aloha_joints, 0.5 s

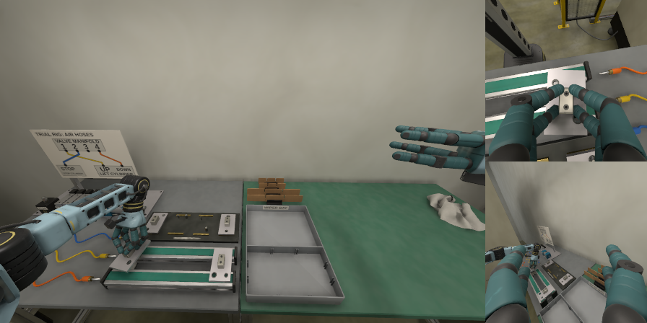R joints 32 46 25 111 -72 80 -102, 466 -288 1387, 57 82 -7, 80 -57 -18, 112, tips 19 -66 131, 19 66 131, -19 66 131, -19 -66 131. L joints 72 51 -83 61 -95 109 92, 444 427 971, -51 6 -86, 13 99 0, 5, tips 19 11 129, 19 -10 129, -19 -16 131, -19 16 131. Torso joints 791. Base. Camera 143 8 1515, 86 7 -51, 8 -100 0
[1.265, 0.898, -1.450, 1.062, -1.660, 1.907, 1.607, 0.05, 0.019, 0.011, 0.129, 0.019, -0.010, 0.129, -0.019, -0.016, 0.131, -0.019, 0.016, 0.131, 0.550, 0.807, 0.438, 1.935, -1.261, 1.393, -1.779, 1.00, 0.019, -0.066, 0.131, 0.019, 0.066, 0.131, -0.019, 0.066, 0.131, -0.019, -0.066, 0.131, 0.791, 0.000, 0.000, 0.000]

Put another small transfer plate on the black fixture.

[1.354, 0.765, -1.544, 1.223, -1.858, 1.907, 1.215, 0.00, 0.019, 0.000, 0.124, 0.019, 0.008, 0.119, -0.019, 0.008, 0.119, -0.019, -0.009, 0.119, 0.548, 0.807, 0.440, 1.935, -1.260, 1.393, -1.780, 1.00, 0.019, -0.066, 0.131, 0.019, 0.066, 0.131, -0.019, 0.066, 0.131, -0.019, -0.066, 0.131, 0.791, 0.000, 0.000, 0.000]
